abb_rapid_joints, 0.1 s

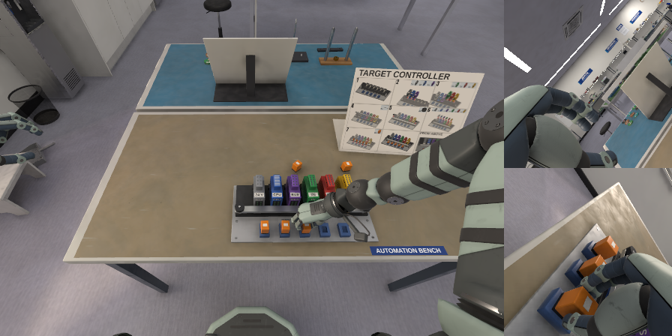R joints 121 23 1 115 -25 -12 -105, 393 -155 867, 5 2 -100, 1 100 2, 18, tips 12 22 105, 19 52 105, 6 53 105, -8 37 47. L joints 170 30 -66 117 -77 -7 -59, 424 418 1183, 61 -22 -76, -71 27 -65, 34, tips 13 -16 104, 20 -63 105, 5 -63 105, -8 -34 55. Torso joints 768. Base. Head 0 53. Camera 128 1 1494, 61 0 -80, 0 -100 0
T_ROB_R: MoveAbsJ [120.6,23.0,1.4,115.3,-24.8,-12.1,-105.1], vmax, fine, tool0;
T_ROB_R: g_MoveTo 18.2;
T_ROB_R: Set_thumb [12.3,21.9,104.6];
T_ROB_R: Set_index [19.1,52.4,105.2];
T_ROB_R: Set_middle [5.9,53.0,104.9];
T_ROB_R: Set_ring [-8.3,36.6,46.8];
T_ROB_L: MoveAbsJ [170.2,29.5,-66.0,117.2,-77.1,-7.5,-59.4], vmax, fine, tool0;
T_ROB_L: g_MoveTo 34.2;
T_ROB_L: Set_thumb [12.8,-16.0,104.2];
T_ROB_L: Set_index [19.8,-62.6,105.2];
T_ROB_L: Set_middle [5.1,-63.0,105.0];
T_ROB_L: Set_ring [-8.3,-33.9,55.1];
Set_torso [768.4];
Set_base [0.0,0.0,0.0];
Set_head [-0.1,52.6];

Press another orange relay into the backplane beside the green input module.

T_ROB_R: MoveAbsJ [120.4,22.9,1.4,115.2,-24.8,-11.9,-105.2], vmax, fine, tool0;
T_ROB_R: g_MoveTo 18.6;
T_ROB_R: Set_thumb [12.3,21.9,103.6];
T_ROB_R: Set_index [19.1,53.0,105.1];
T_ROB_R: Set_middle [6.4,53.7,104.6];
T_ROB_R: Set_ring [-8.3,36.7,46.8];
T_ROB_L: MoveAbsJ [170.1,29.6,-65.9,117.1,-77.1,-7.4,-59.4], vmax, fine, tool0;
T_ROB_L: g_MoveTo 34.6;
T_ROB_L: Set_thumb [12.6,-16.1,104.2];
T_ROB_L: Set_index [20.3,-63.0,105.0];
T_ROB_L: Set_middle [5.1,-63.1,104.9];
T_ROB_L: Set_ring [-8.3,-33.9,55.2];
Set_base [0.0,-0.2,0.0];
